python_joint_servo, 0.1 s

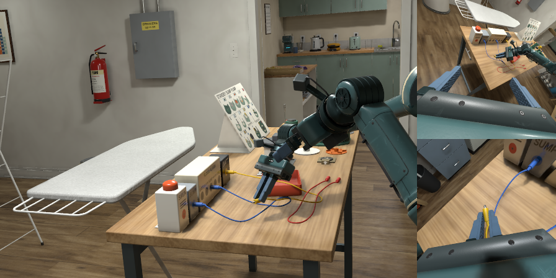R joints 39 63 -48 104 -105 52 -10, 520 -265 923, 48 41 -78, 65 -76 0, 11. L joints 50 48 -22 126 -93 76 17, 435 118 1173, 40 -74 -54, -76 -60 26, 110. Torso joints 430. Base. Camera 521 1094 1415, 10 -97 -22, -99 -8 -7
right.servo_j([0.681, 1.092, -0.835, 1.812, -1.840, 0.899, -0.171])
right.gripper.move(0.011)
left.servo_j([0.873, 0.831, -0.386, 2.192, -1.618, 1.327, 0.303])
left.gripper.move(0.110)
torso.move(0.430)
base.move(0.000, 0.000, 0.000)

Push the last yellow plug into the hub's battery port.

right.servo_j([0.688, 1.072, -0.832, 1.798, -1.966, 0.903, 0.017])
right.gripper.move(0.000)
base.move(0.000, 0.000, 0.001)
